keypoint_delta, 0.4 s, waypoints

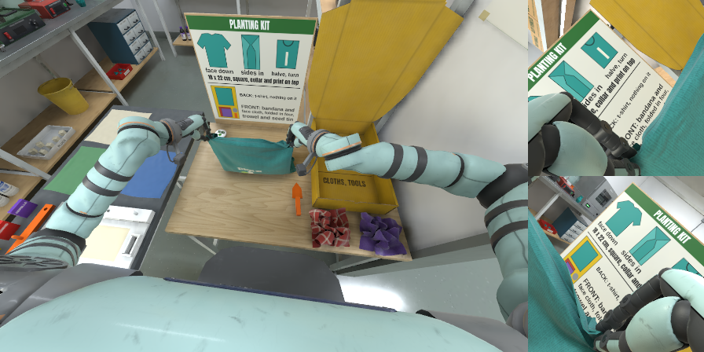R 79 410 379, -19 91 37, -38 -42 83, 0, tips 12 32 105, 18 43 106, 3 39 105. L -174 409 408, 23 91 35, -50 41 -76, 0, tips 12 -28 106, 18 -40 105, 3 -42 106. Base. Head 7 55. Camera 1453, 0 85 53, 100 0 0

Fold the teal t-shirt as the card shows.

R492540466506506482504509482t502519492i498487494m502496498 L498539467493506480495510480t501488496i499505498m501503498 B500500500
